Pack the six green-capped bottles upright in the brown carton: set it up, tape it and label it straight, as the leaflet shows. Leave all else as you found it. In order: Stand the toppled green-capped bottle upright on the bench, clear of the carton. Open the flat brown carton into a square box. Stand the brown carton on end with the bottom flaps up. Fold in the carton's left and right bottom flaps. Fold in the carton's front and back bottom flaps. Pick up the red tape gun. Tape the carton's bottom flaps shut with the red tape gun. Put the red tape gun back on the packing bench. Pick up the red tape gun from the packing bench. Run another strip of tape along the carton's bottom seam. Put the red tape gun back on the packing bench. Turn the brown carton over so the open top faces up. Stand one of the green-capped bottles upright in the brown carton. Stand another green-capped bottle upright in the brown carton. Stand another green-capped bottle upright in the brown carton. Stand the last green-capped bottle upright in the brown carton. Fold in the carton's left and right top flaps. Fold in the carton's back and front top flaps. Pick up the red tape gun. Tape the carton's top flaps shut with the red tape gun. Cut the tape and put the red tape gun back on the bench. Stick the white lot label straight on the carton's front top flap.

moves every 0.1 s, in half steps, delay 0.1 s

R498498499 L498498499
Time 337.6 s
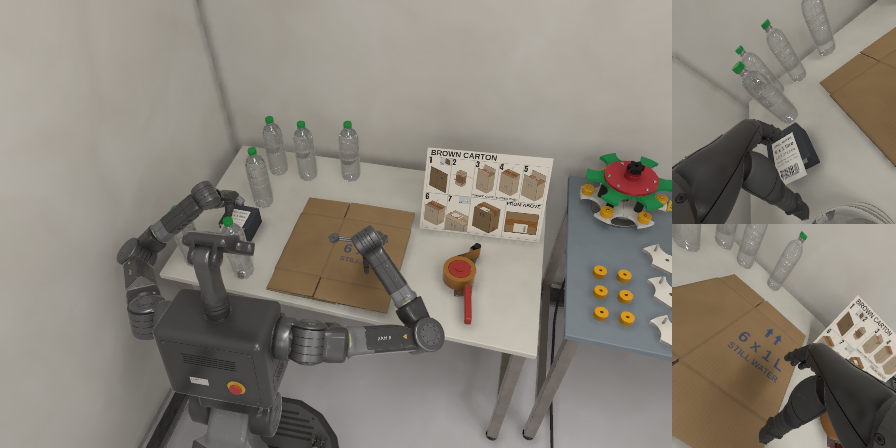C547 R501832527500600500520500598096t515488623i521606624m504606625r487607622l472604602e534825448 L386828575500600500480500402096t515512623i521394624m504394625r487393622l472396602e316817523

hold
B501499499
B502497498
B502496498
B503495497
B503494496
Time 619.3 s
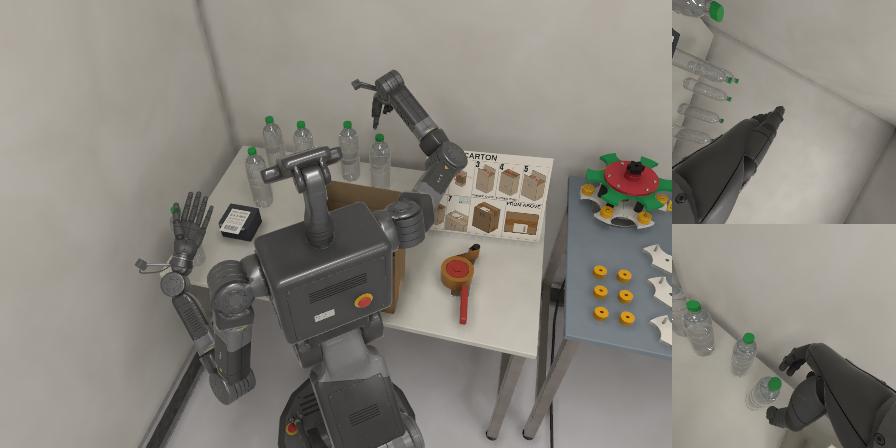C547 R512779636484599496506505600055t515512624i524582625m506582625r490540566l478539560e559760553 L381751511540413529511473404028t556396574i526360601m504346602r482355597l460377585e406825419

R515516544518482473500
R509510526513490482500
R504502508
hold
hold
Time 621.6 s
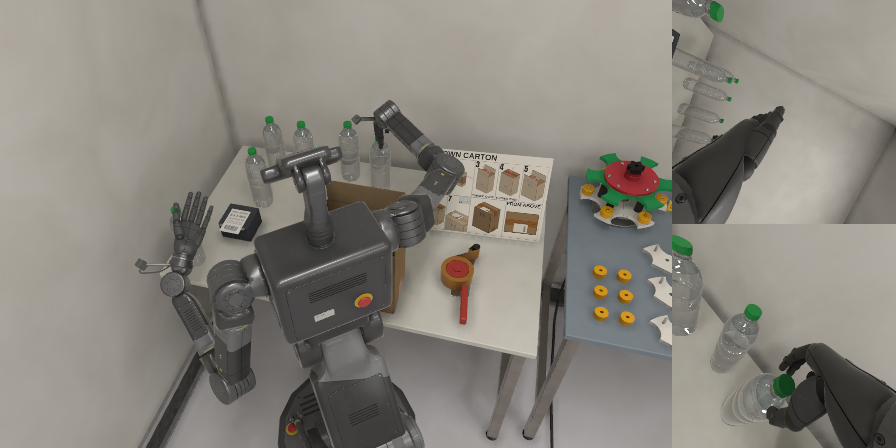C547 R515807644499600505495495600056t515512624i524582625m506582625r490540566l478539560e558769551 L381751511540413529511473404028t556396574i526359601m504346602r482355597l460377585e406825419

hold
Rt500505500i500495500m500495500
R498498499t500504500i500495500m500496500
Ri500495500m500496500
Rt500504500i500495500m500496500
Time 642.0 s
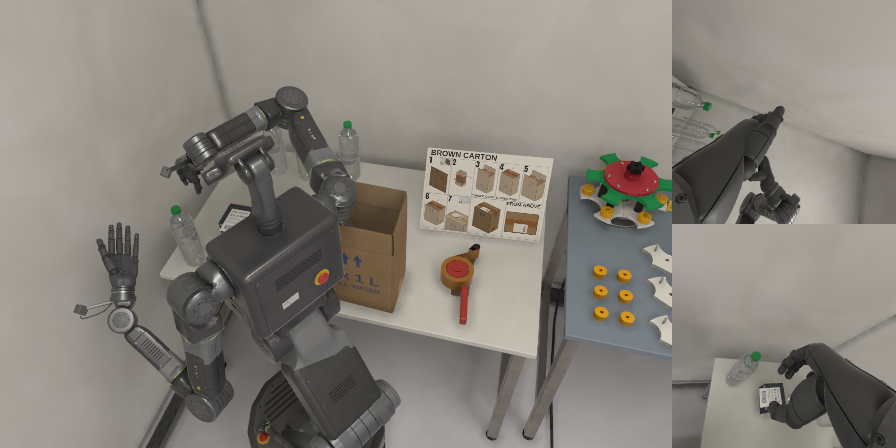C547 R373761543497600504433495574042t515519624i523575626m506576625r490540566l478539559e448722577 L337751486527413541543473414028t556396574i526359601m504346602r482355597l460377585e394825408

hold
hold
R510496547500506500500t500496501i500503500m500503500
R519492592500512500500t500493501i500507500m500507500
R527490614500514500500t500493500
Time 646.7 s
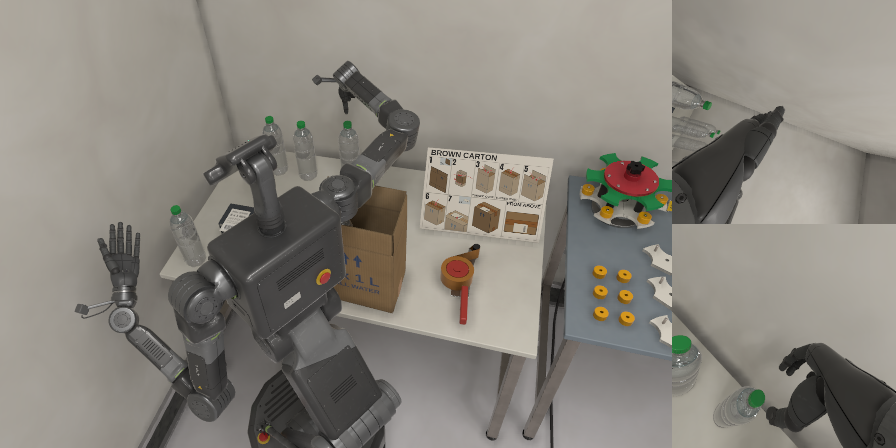C547 R485785666500600505503495600056t515511624i523582626m507582625r490540566l478539559e528745574 L338751486527413541543473414029t556396574i526359600m504346602r482355597l460377585e394825408

R498584499
R498564499e499504502
R497546497e499500502
R496522499
hold
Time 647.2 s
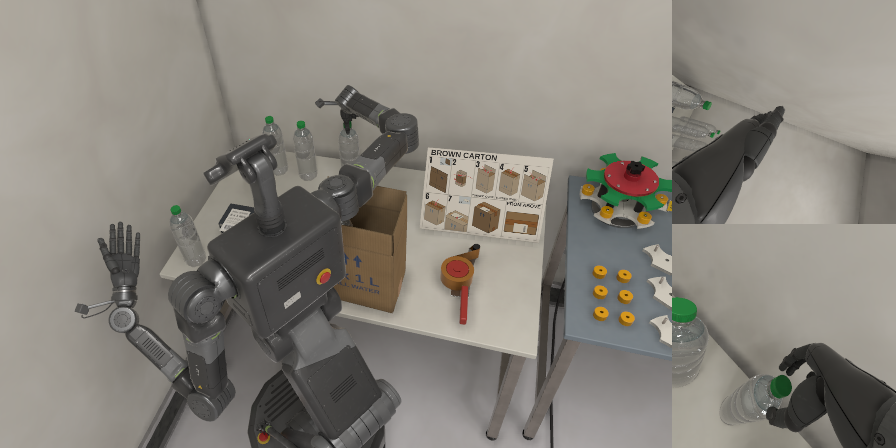C547 R486806666500600505502495600056t515511624i523582626m507582625r490540566l478539559e528748574 L338751486527413541543473414029t556396574i526359600m504346602r482355597l460377585e394825408

R498498499
Rt500504500i500498500m500497500
Rt500506500i500496500m500495500
Rt500506500i500495500m500495500
Rt500505500i500495500m500495500
Rt500504500i500494500m500495500
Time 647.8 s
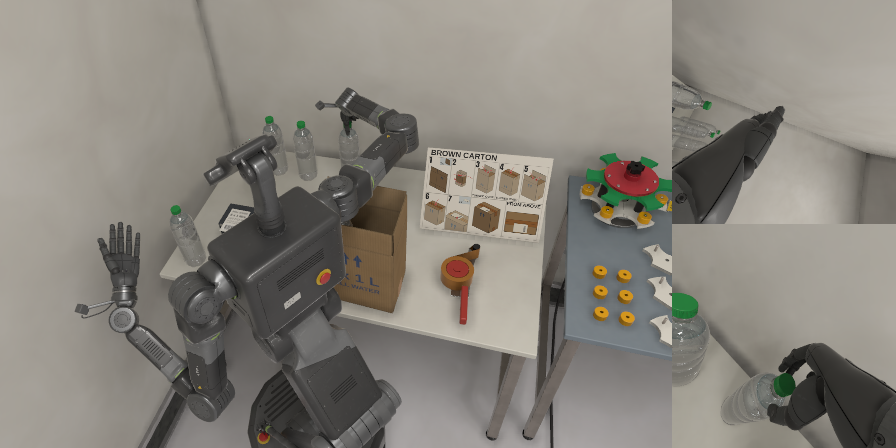C547 R485807666500600505502495600048t515516624i523579626m506578626r490540566l478539559e528748574 L338751486527413541543473414029t556396574i526359600m504346602r482355597l460377585e394825408

Rt500503500i500494500m500495500
Rt500503500i500494500m500495500
Rt500504500i500494500m500494500 Li500500499
Ri500494500m500494500
Rt500504500i500494500m500494500
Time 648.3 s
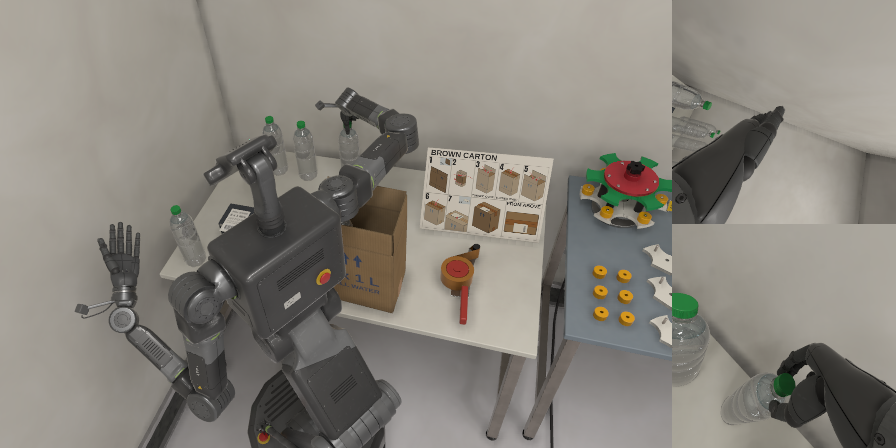C547 R485807666500600505502495600035t515521624i523570626m506571626r490540566l478539559e528748574 L338751486527413541543473414029t556396574i526359600m504346602r482355597l460377585e394825408

R497498500t500504500i500494500m500494500 Li501496495
Rt500504500i500498500m500494500
Rt500504500i500499499m500494500
Rt499505500m500499499
Rt500501500i500497499m500498499
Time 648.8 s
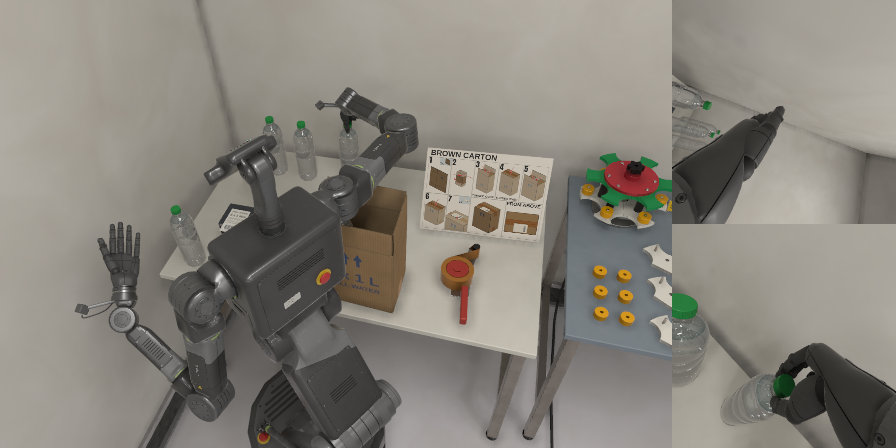C547 R485807666500600505502495600023t516526624i524565626m506563626r490540566l478539559e528748574 L338751486527413541543473414028t556396574i526360601m504346602r482355597l460377585e394825408

Rt500508498i499493499m500494497r500500499l500500499
Rt501515496i499489498m499489496r500500497l501500497
Rt502518494i499489497
Rt502514496i499492498m499492497r500500497
Rr500500497l501500498
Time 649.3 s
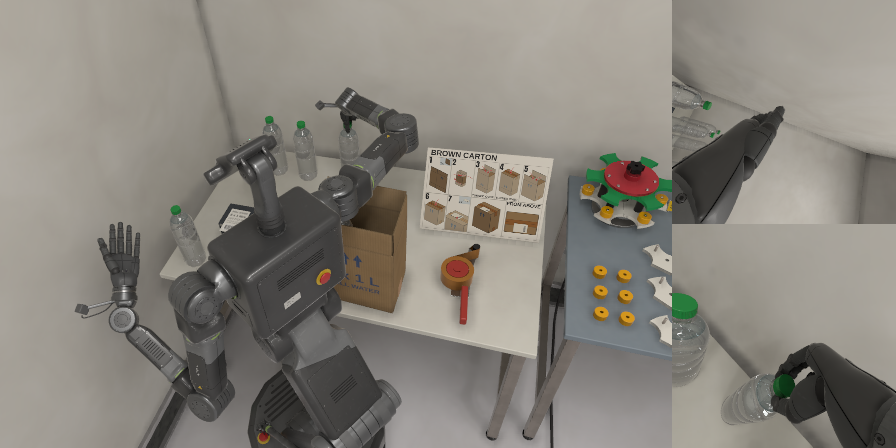C547 R485807666500600505502495600019t515528624i524562626m506562625r490540563l479539557e528748574 L338751486527413541543473414028t556396574i527359601m504346602r482355597l460377585e394825408

Rl500500498
Rr500500497l500500498
Rr500500497l500500498
R498496499
R498486499t501514496r500501498l500501498
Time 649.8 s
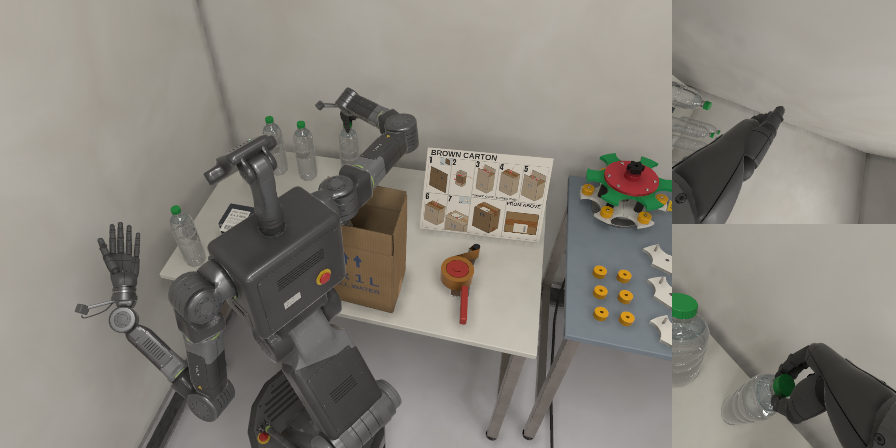C547 R485807666500600506502494600019t515528624i524563626m506562625r490540559l479539554e528748574 L338751486527413541543473414028t556396574i527359601m504346602r482355597l460377585e394825408

R498472499
R496452499t501516495i498491497m500492497r499501498l500501498
R496432499t501518494i498490496m500492496r499501499l500501499
R497410497t502520494i498488496m500491496l500501499
R498398496r500502499l500501499
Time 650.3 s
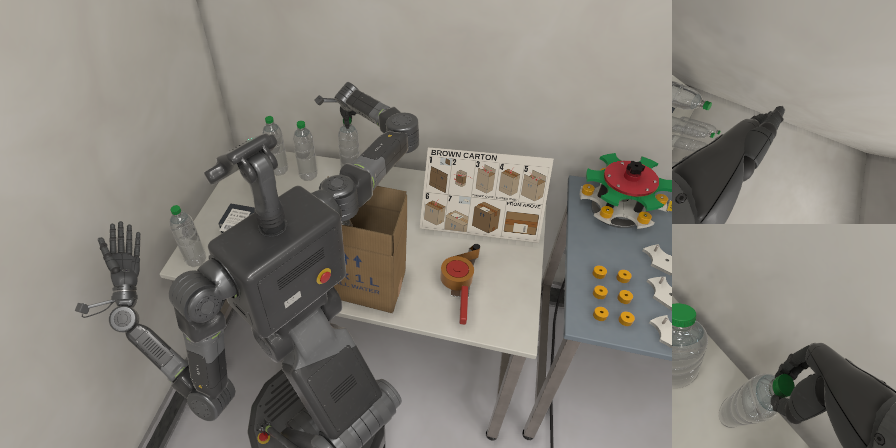C547 R485801666500600505502495600019t516528624i524563626m506561625r490541557l478541552e529747573 L338751486527413541543473414028t556396574i527359601m504346602r482355597l460377585e394825408

R498386496
R500380497
R498376499
R497376497
R495378496e471468515
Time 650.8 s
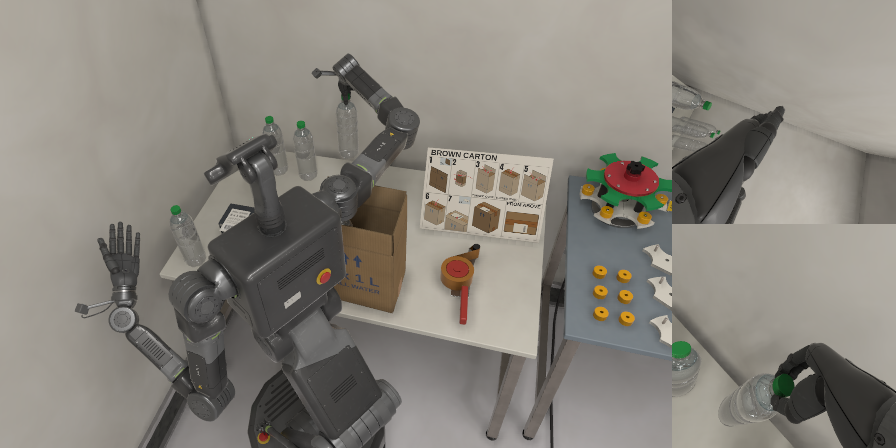C547 R486773666500600505502495600019t516528624i524563626m506561625r490543556l478542551e527743574 L338751486527413541543473414028t556396574i527359601m504346602r482355597l460377585e394825408

R495376496e467460514
R497376495
R497378495
R491382489502496501500
R486394483500492500500
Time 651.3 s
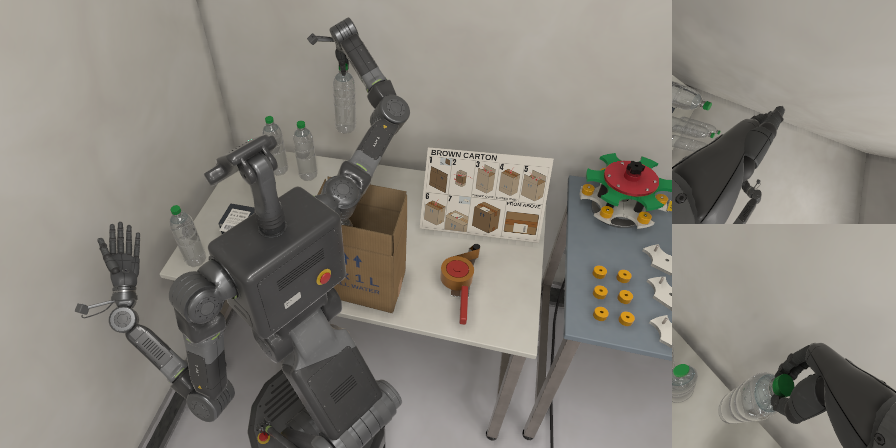C547 R485743666500600505502495600019t516528624i524563626m506560625r490543556l478542551e518733579 L338751486527413541543473414028t556396574i527359600m504346602r482355597l460377585e393825408

R479402472501488498500
R471412463501484498500
R463424453500478500500
R455434441500472500500e497474495
R449448431500468500500e506486492
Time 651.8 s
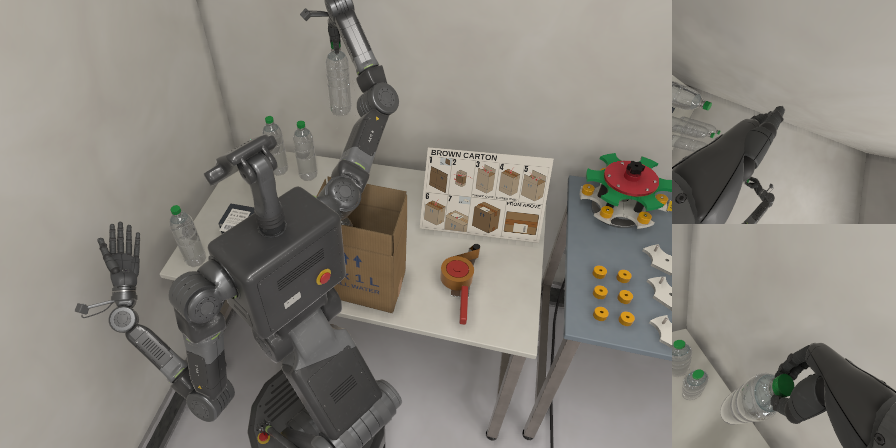C547 R480721659499600505489495599019t516528624i524563626m506560625r490543556l478542551e510723579 L338751486527413541543473414029t556396574i527359600m504346602r482355597l460377585e393825408

R445458422500466500500e511492493
R440466416500462500500t501520494
R437466413499462502500
R442474417499464502500
R448476425499468502500
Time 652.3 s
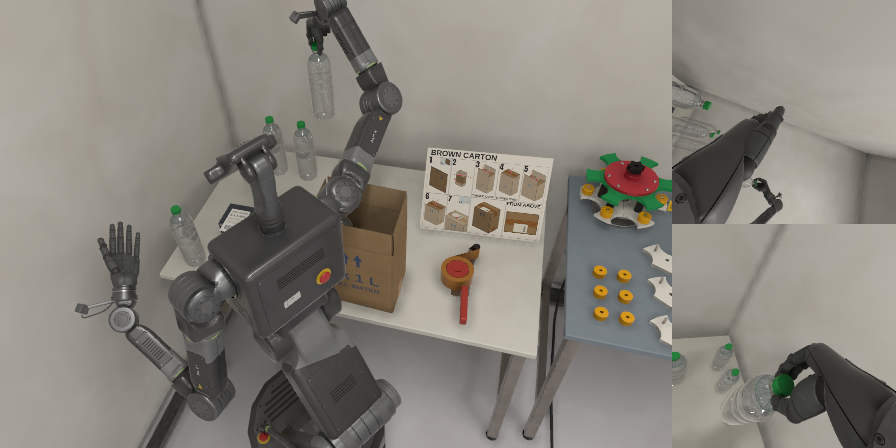C547 R465711639498600505458494591018t516528624i524563626m506560625r490543556l478542551e513722578 L338751486527413541543473414029t556396574i527359600m504346602r482355597l460377585e394825408

R458480438499474502500
R464482449499478502500
R474486462500484500500
R482486472500490500500
R489490483
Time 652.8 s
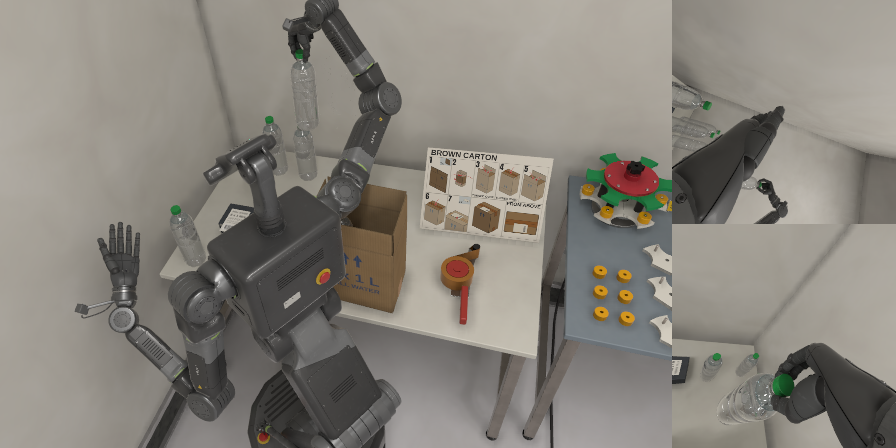C547 R455708624497600505439494579018t516528624i524563626m506561625r490543556l478542551e512722578 L338751486527413541543473414029t556396574i527359600m504346602r482355597l460377585e394825408

R494492492499498502500
R498492496
hold
Rt501520493i497487495
hold
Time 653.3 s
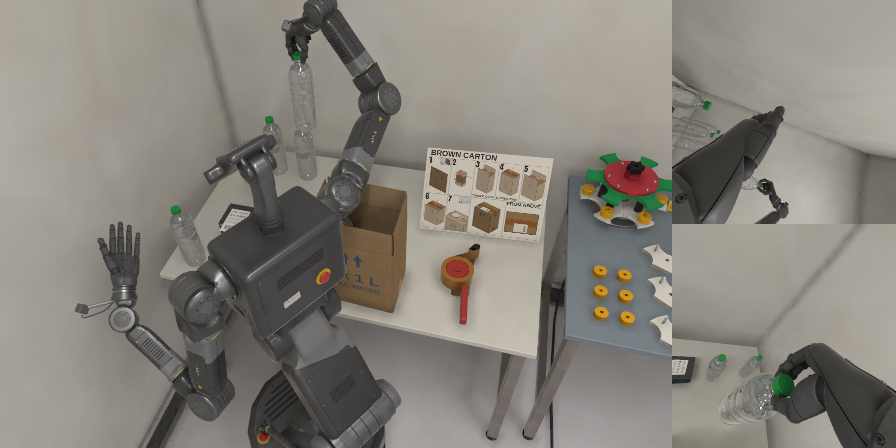C547 R454708622496600504437494578018t516528624i524563626m506561625r490543556l478542551e512722578 L338751486527413541543473414029t556396574i527359600m504346602r482355597l460377585e394825408

R498490496
R500490494
hold
hold
hold
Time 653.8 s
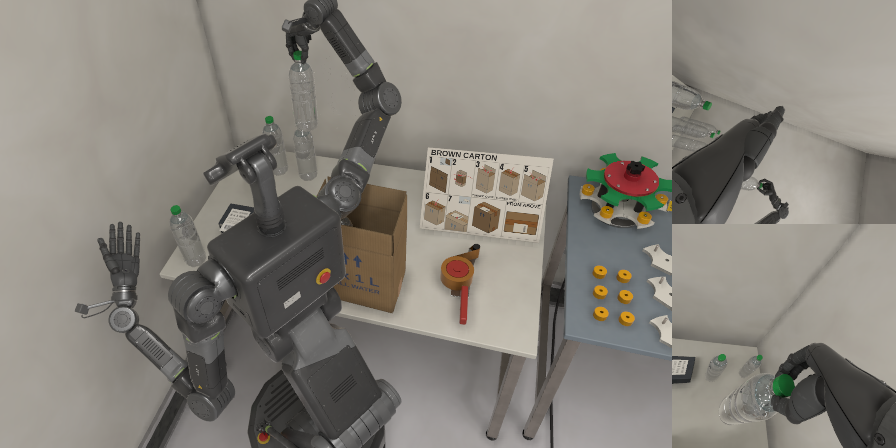C547 R454708622496600504437494578018t515528624i524563625m506560625r490543556l478542551e512722578 L338751486527413541543473414029t556396574i527359600m504346602r482355597l460377585e394825408

B499501497
B495504489
B490508476
B486512464
Rm501492497 B482516453
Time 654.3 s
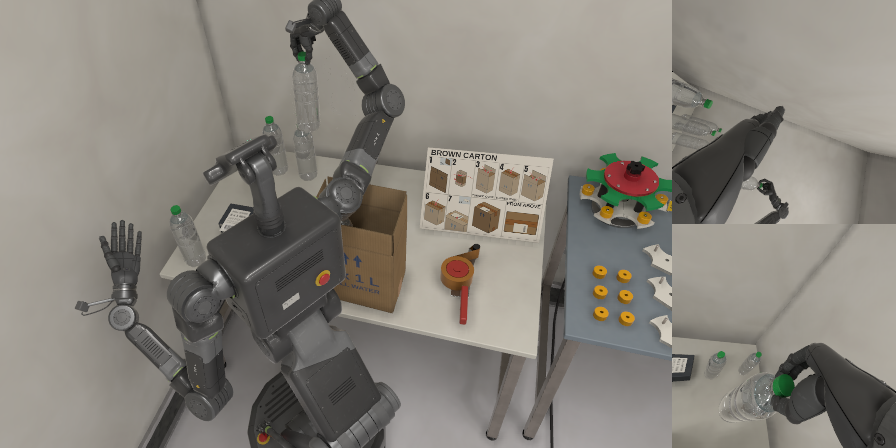C547 R459709620496600504440495580019t515528624i524563625m506561625r490543556l478542551e516722573 L338751488529413541540472413029t556396574i527359600m504346602r482355597l460377585e392825407

B478520444
B475522436
B473525429
B472526425
B470527422
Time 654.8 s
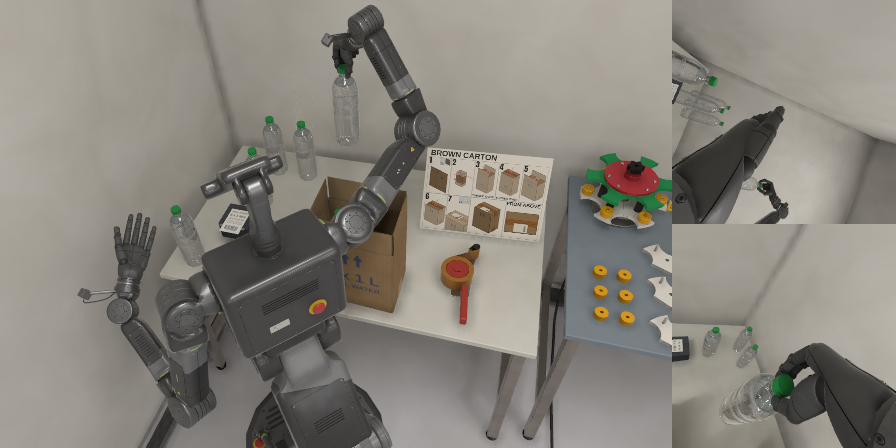C547 R492708596497600505459494591019t515528624i524563625m507561625r490543556l478542551e537722539 L345751493537413533521473406029t556396574i527359600m504346602r482355597l460377585e380825403

B471527424
B472527426
R496490499498500499500 Li500500499 B473525430
Re502494494 B475522436
B479519445
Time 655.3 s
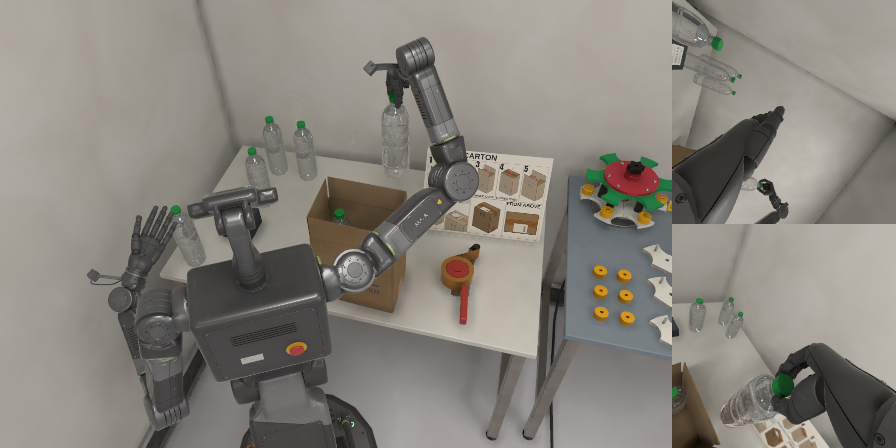C547 R525708555499600505486494599019t515528624i524563625m507561626r490543556l478542551e552722488 L356751498545413521493473404029t556396574i527359600m504346602r482355597l460377585e364825402

Li500496495 B483516454
R498494506 B487511465
B491507477
B495503489
hold
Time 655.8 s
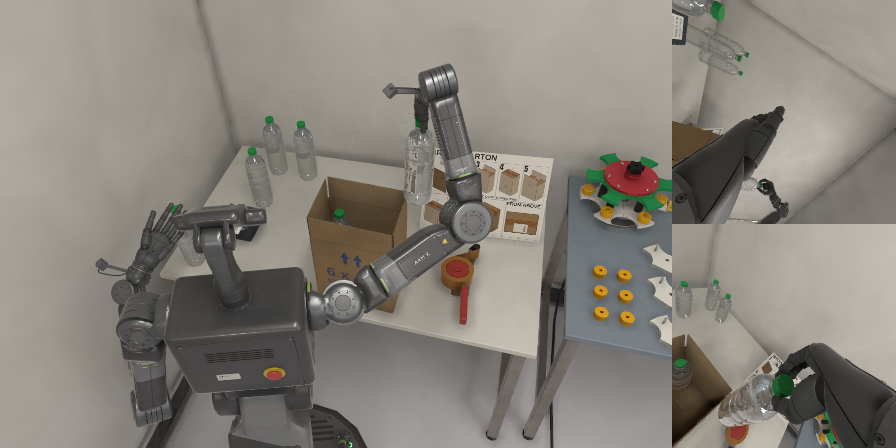C547 R538708529500600505502495600019t514528624i524563625m507561626r490543556l478542551e555722459 L362751500547413514478473406028t556396574i526360601m504346602r482355597l460377585e355825404

Rt504521493i498488496
hold
hold
hold
hold
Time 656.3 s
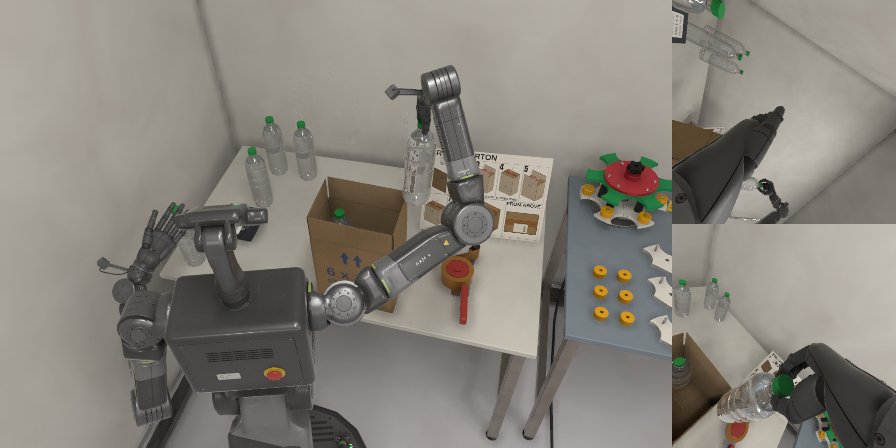C547 R539708529500600505502495600019t516528624i524563625m507561626r490543556l478542551e555722458 L362751500547413514478473406028t556396574i526359601m504346602r482355597l460377585e355825404

hold
hold
hold
hold
R489490501500498500500
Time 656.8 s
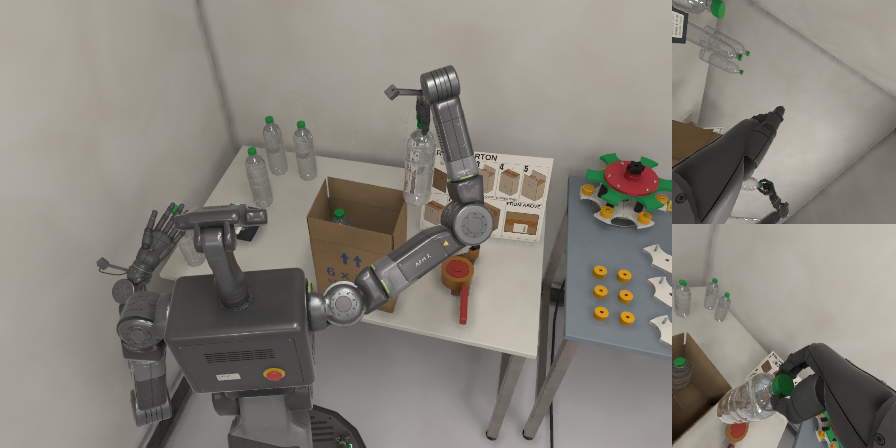C547 R539708529500600505502495600019t516528624i524563625m507561626r490543556l478542551e555722458 L362751500547413514478473406028t556396574i526359601m504346602r482355597l460377585e355825404

R479490503500496500500
R468490504500494500500
R458492504500492500500
R448492506500490500500
R441492505500486500500
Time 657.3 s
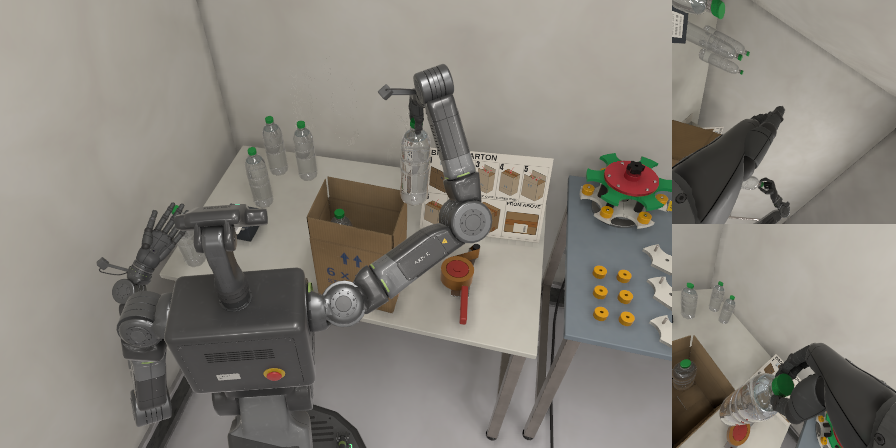C547 R533708530500600505498495600019t516528624i524563626m507561626r490543556l478542551e554721460 L362751500547413514478473406028t556396574i526359601m504346602r482355597l460377585e355825404

R438490505502486501500
R440490507502488501500t501520494
R446492505500488500500
R455492501499490502500
R464492499499492502500
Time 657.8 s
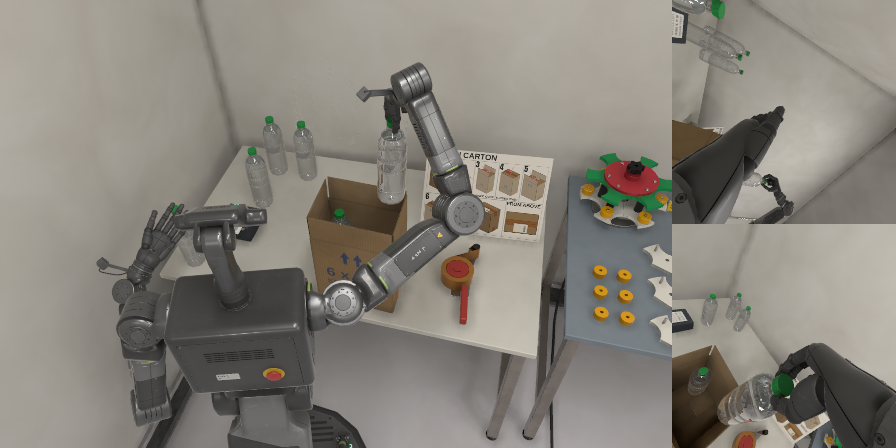C547 R519708532500600505486495599019t516528624i524563626m507561626r490543556l478542551e551720464 L362751500547413514478473406028t556396574i526359601m504346602r482355597l460377585e355825404

R474492499
R486492498500498500500e498498499
Re502496494
hold
hold
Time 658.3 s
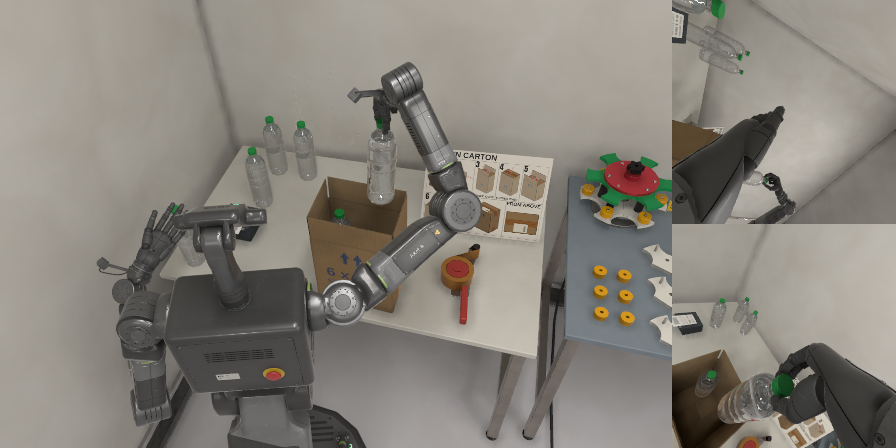C547 R513708532499600505482495598019t516528624i524563626m507561626r490543556l478542551e549719465 L362751500547413514478473406028t556396574i526359601m504346602r482355597l460377585e355825404

R497510497500502500500
R496532499500506500500
R500560500500512500500
R503576500500518500500
R506588502500520500500e530544468
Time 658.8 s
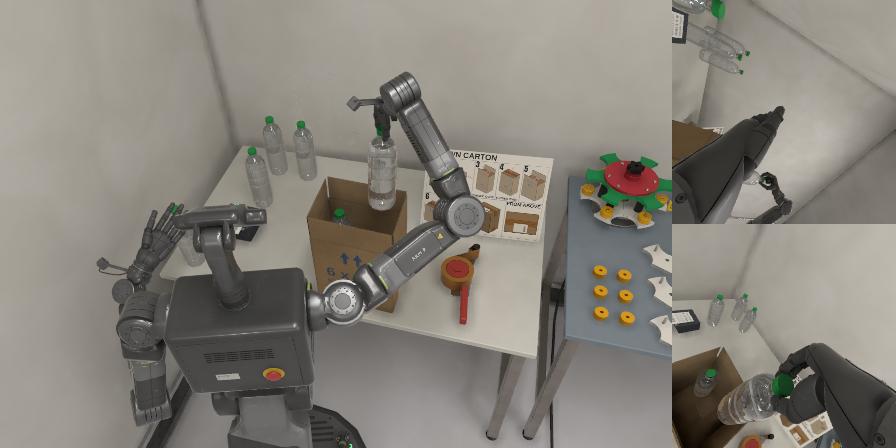C547 R514716532499600505487495599019t516528624i524563626m507561626r490543556l478542551e552724463 L362751500547413514478473406029t556396574i526359600m504346602r482355597l460377585e355825404

R507588504500520500500e528538464
R507586504500520500500
R505584504501520498500
R503586503501522498500
R502584501503522497500
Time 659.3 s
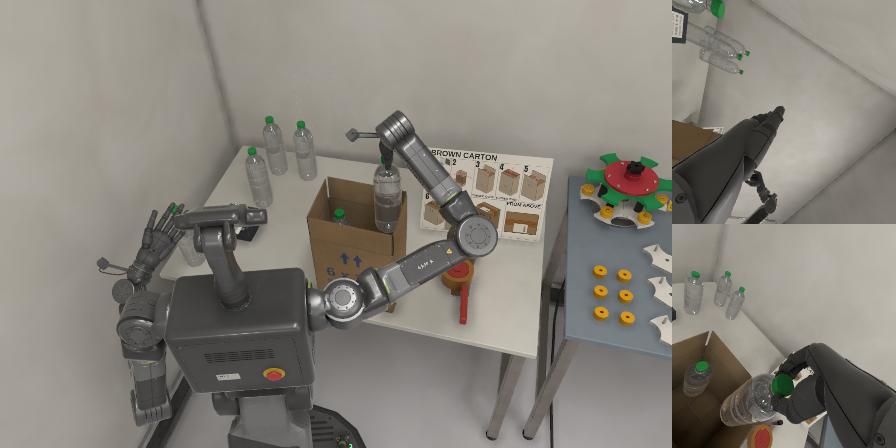C547 R516742533501600505505495600019t516528624i524563626m507561626r490543556l478542551e559734455 L362751500547413514478473406029t556396574i526359600m504346602r482355597l460377585e355825404

R500586500502522494500
R498586499502522494500
R496586499502520494500
R496588499502520491500
R496586499502516491500e497514503
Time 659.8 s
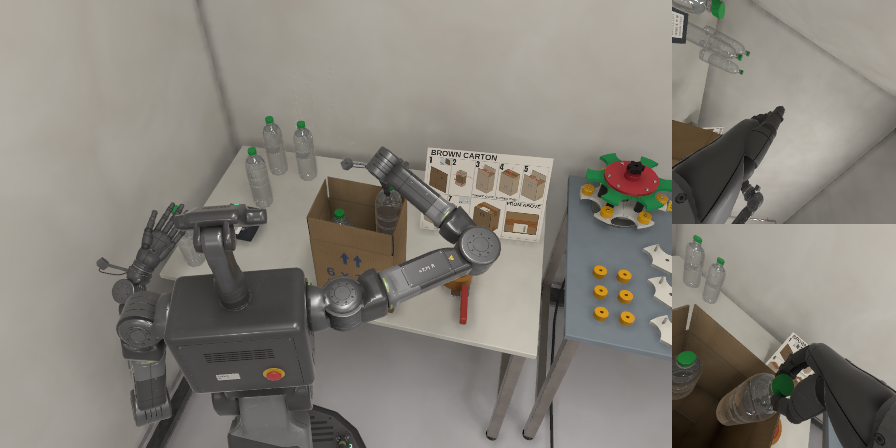C547 R517767534506600507525492597019t515528624i524563626m507560626r490543556l478542551e561741452 L362751500547413514478473406029t556396574i526359600m504346602r482355597l460377585e355825404

R494586498502512491500e499514504
R496582499503506490500e498516506
R496578499503502490500
R496566499504502493500t503521493m499492496
R496554499
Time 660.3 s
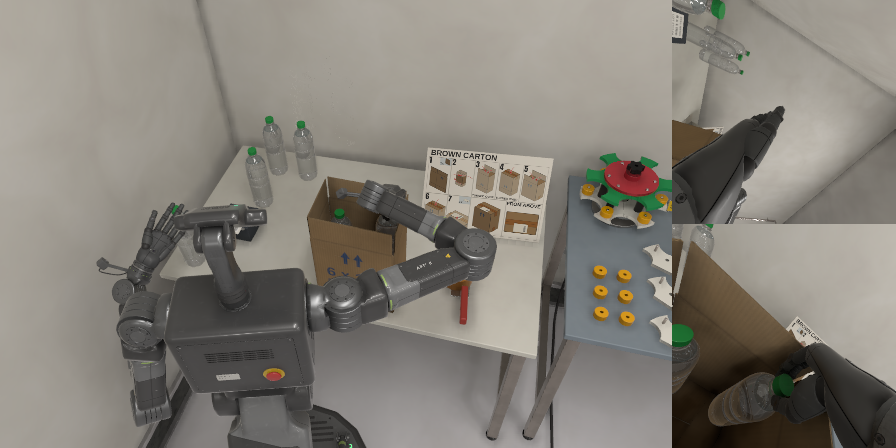C547 R517791533515599507532488594019t515528624i524563626m507561626r490543556l478542551e561746454 L362751500547413514478473406029t556396574i526359600m504346602r482355597l460377585e354825404

R497540500501500496500
R497530500
R498520499
R497510497
R497500497
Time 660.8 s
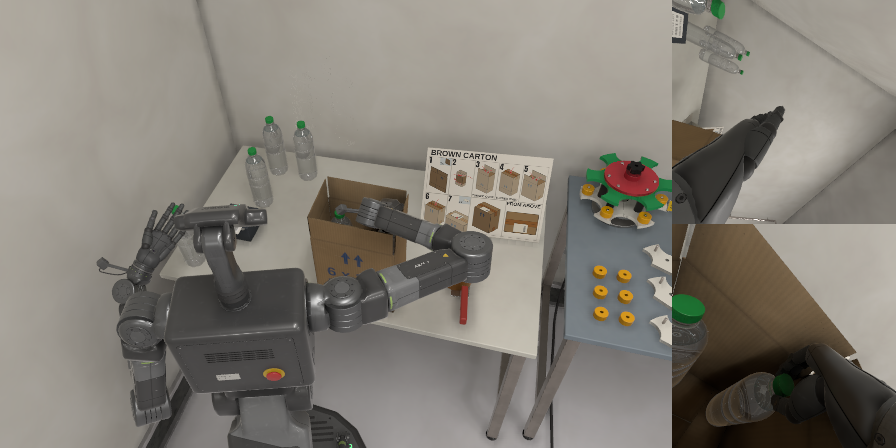C547 R517804533518598508533487594019t516528624i524563626m507561626r490543556l478542551e560750455 L362751500547413514478473406029t556396574i526359600m504346602r482355597l460377585e354825404

hold
R498494499
hold
R497500500t502515496i498490497m499494497
Rt501505499i499497499m500498499
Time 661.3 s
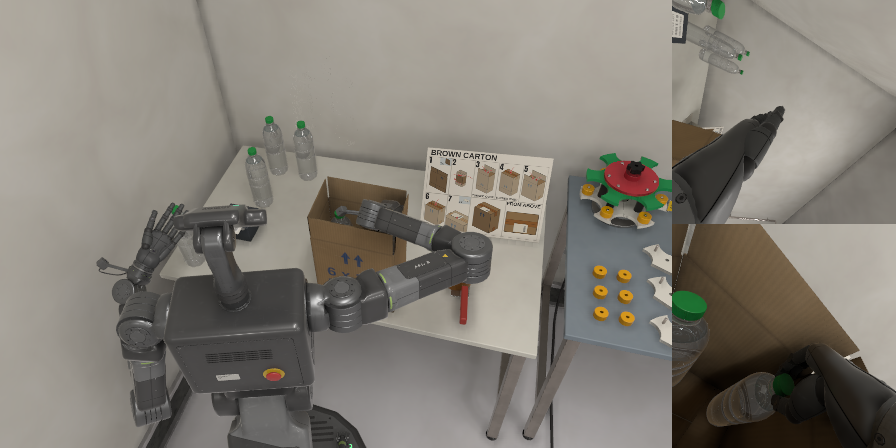C547 R517805533518598508533487594018t516529624i524563626m507561626r490543556l478542551e560750455 L362751500547413514478473406029t556396574i526359600m504346602r482355597l460377585e354825404

Rt500499500i500501500m500501500
R498498499t500499500i500501500
Rt500498500i500501500m500502500
Rt500498500i500502500m500502500
Rt501494500i500505499m500507499r500499501l500499501
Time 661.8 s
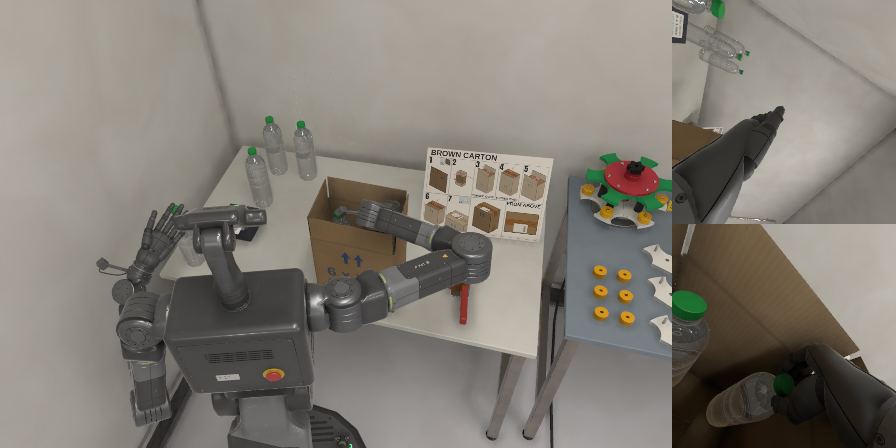C547 R517805533518598508533486594023t515527624i524566626m507563626r490543556l478542551e560750455 L362751500547413514478473406029t556396574i526359600m504346602r482355597l460377585e354825404

Rt500490500i500511499m500515498r500499502l500499502
Rt500493500m500517498r500498506l500499506
Ri500505500m500515498r500499504l501498506
Rm500510499r500497504l501498509
Ri499498500r500498503l501498507
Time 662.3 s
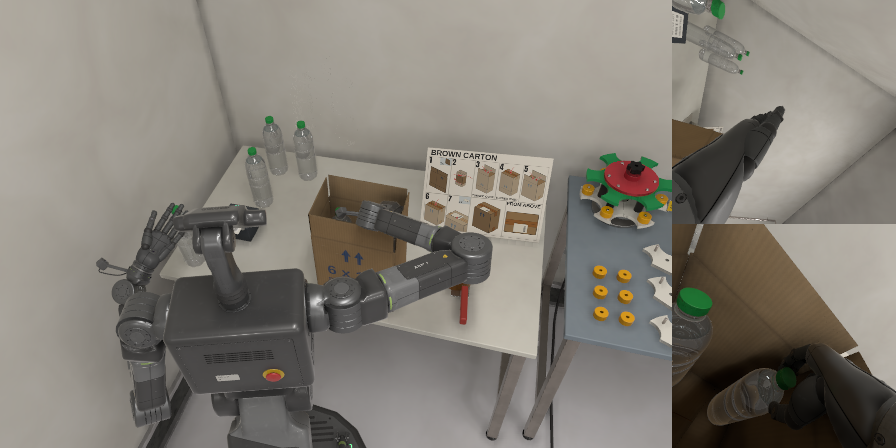C547 R517805533518598508532486594044t515518624i524577625m506577624r490541561l478540556e560750455 L362751500547413514478473406029t556396574i526359600m504346602r482355597l460377585e354825404

R500492503r500499503l500500507
R500472503i499498500m500503500 Li500500499
R500448503i500497500m500501501r500501501
R500432503500500503500m500500501r500501501l500501501
R499428502499498504500m500499501r500501501l500501501 Li501496495
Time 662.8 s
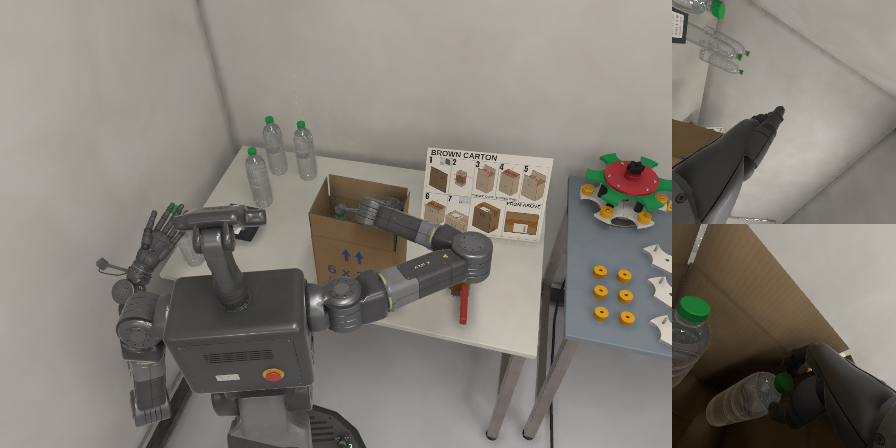C547 R516800533518598508532486594046t515518624i523576625m506581624r490539565l479539564e560749455 L362751500547413514478473406028t556396574i526361602m504346602r482355597l460377585e354825404

R496418499498496506500i501500500m500498501l500501500e502476494
R491406498497492510500i500501500m500498500l500501499e505472491
R487402497497490513500m500498500l500500498e501474490
R488402495496490515500m500498500e500474494
R487400494494490513500m500498500l500500498
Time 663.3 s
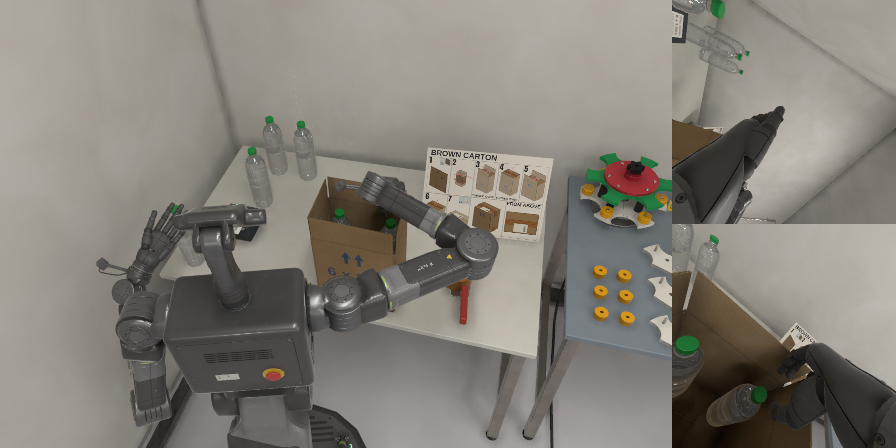C547 R515779532510599508529490595043t515518624i524575625m506577625r490540566l478540563e561743453 L362751500547413514478473406028t556396574i527360601m504346602r482355597l460377585e355825404

R487406494495490512500l500500498
R490442497498494509500
hold
Rl501499499
hold
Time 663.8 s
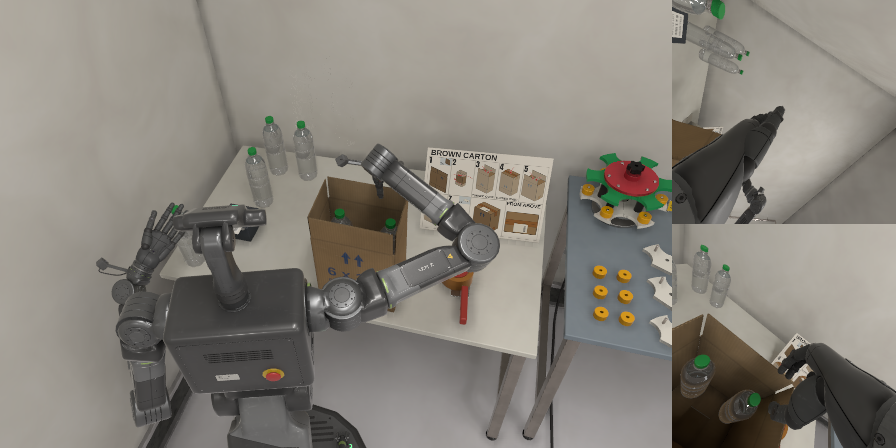C547 R512761531501600505523495597043t515518624i524575625m506576625r490540566l478540561e561739453 L362751500547413514478473406028t556396574i527359601m504346602r482355597l460377585e355825404

R499498502
Rl500500499
R497498503
R499500504
hold
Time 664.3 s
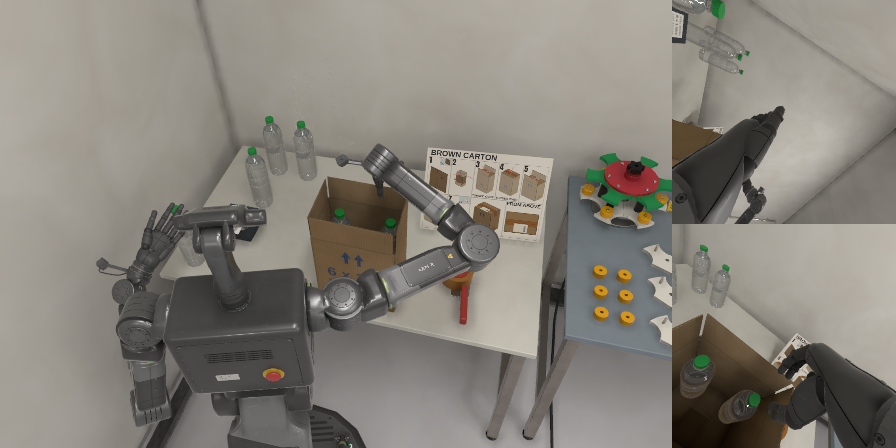C547 R512761531501600505523495597043t515518624i524575625m506576625r490540566l479539560e561739453 L362751500547413514478473406028t556396574i527359601m504346602r482355597l460377585e354825404

hold
hold
B501500503
B504501511
B508503523
B512504536
